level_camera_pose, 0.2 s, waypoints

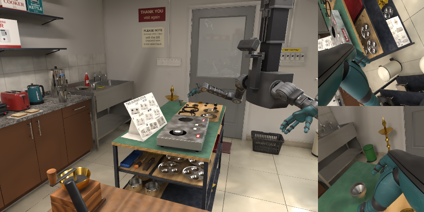R 327 505 2330, -76 64 7, 8 0 100, 49, tips 15 3 125, 15 91 125, 6 44 74, -10 40 66. L 665 391 981, -62 64 -45, 25 -38 -89, 96, tips 15 12 123, 21 -106 124, 4 -106 125, -13 -107 122. Base. Camera 1496, 0 26 97, 100 0 0
R582626832424564507508500600049t500500500i500500500m500500500r500500500 L666598495438564455525462411096t500500500i500500500m500500500r500500500 B500500500

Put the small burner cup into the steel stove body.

R583628840424564511514500599049t500501500i500499499m501500500
